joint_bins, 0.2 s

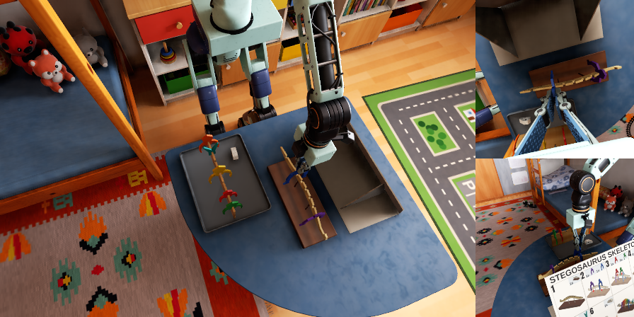R joints -7 42 -8 87 7 51 86, 589 17 174, 0 1 -100, 100 0 0, 5. Torso joints 329. Base. Camera 824 -275 949, -38 15 -91, 35 94 0

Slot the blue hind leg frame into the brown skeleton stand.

128 130 128 128 128 126 128 0 128 128 128 128
